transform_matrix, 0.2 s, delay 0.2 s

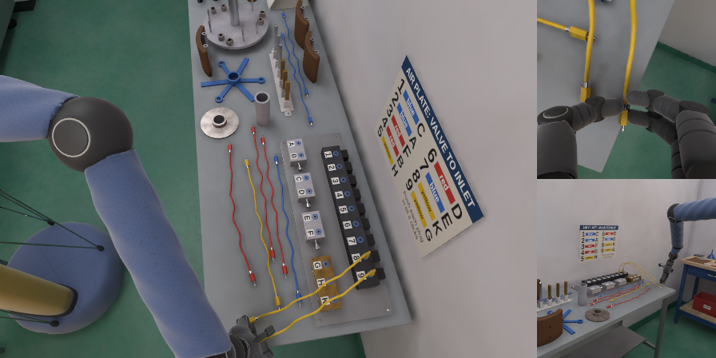R -236 -1069 22, 13 -19 -97, -83 -56 0, 3, tips 0 -15 158, 15 8 159, -15 12 160. Base. Camera -267 -1114 1041, 47 6 -88, 11 -99 -1
matrix: 0.541 -0.831 0.130 -0.236 -0.808 -0.556 -0.194 -1.069 0.233 0.000 -0.972 0.022; gripper: 0.003; thumb: 0.000 -0.015 0.158; index: 0.015 0.008 0.159; middle: -0.015 0.012 0.160
base: 0.000 0.000 0.000

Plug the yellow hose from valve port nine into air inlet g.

matrix: 0.541 -0.831 0.130 -0.236 -0.809 -0.556 -0.192 -1.069 0.232 -0.001 -0.973 0.041; gripper: 0.000; thumb: 0.000 -0.012 0.157; index: 0.015 0.006 0.157; middle: -0.015 0.008 0.158
